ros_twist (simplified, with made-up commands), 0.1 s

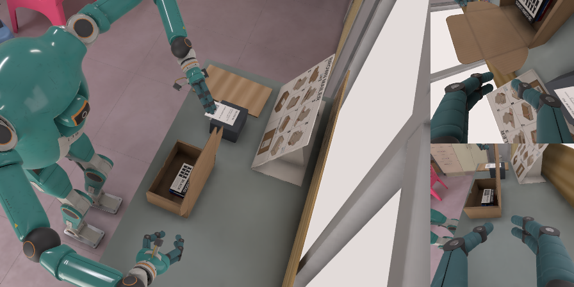R 604 -266 177, 3 83 -56, 100 -4 0, 30, tips 0 -24 145, 12 23 147, -12 23 146. L 554 190 215, 71 -60 -36, -6 47 -88, 30, tips 0 24 146, 12 -23 147, -12 -23 147. Base. Camera 813 -632 1358, -14 52 -84, 93 36 6

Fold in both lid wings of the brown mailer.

right_twist: {linear: {x: -0.007, y: 0.036, z: -0.005}, angular: {x: -0.02, y: 0.03, z: -0.08}}
right_gripper: {position: 0.030}
right_thumb: {thumb_x: 0.000, thumb_y: 0.000, thumb_z: 0.000}
right_index: {index_x: 0.000, index_y: 0.000, index_z: 0.000}
right_middle: {middle_x: 0.000, middle_y: 0.000, middle_z: 0.000}
left_twist: {linear: {x: 0.038, y: 0.032, z: -0.018}, angular: {x: -0.25, y: 0.85, z: 0.30}}
left_gripper: {position: 0.030}
left_thumb: {thumb_x: 0.000, thumb_y: 0.000, thumb_z: 0.000}
left_index: {index_x: 0.000, index_y: 0.000, index_z: 0.000}
left_middle: {middle_x: 0.000, middle_y: 0.000, middle_z: 0.000}
cmd_vel: {linear: {x: 0.000, y: 0.000}, angular: {z: 0.00}}
